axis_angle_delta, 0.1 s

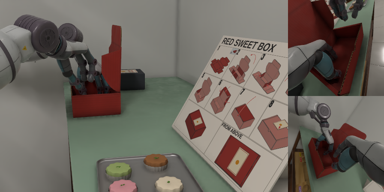R 668 54 123, 27 31 -91, 60 69 42, 22, tips 21 36 154, 30 79 155, 5 79 155. L 712 223 23, -1 0 -100, -70 71 0, 52, tips 21 -22 153, 30 -95 154, 6 -93 154. Base. Camera 616 -917 318, 25 94 -25, 97 -25 0

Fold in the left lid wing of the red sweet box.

right position: 0.2 0.0 -0.2; rotation: -0.24 0.97 0.03 0.2; gripper: 2.3; thumb: 0.0 -0.1 0.0; index: 0.0 0.1 0.0; middle: 0.0 0.1 0.0
left position: -0.2 0.1 -1.2; rotation: 0.40 0.85 -0.35 0.4; gripper: 4.9; thumb: 0.0 -0.3 0.0; index: 0.0 0.2 0.0; middle: 0.0 -0.1 0.1
base: 0.0 0.0 0.0
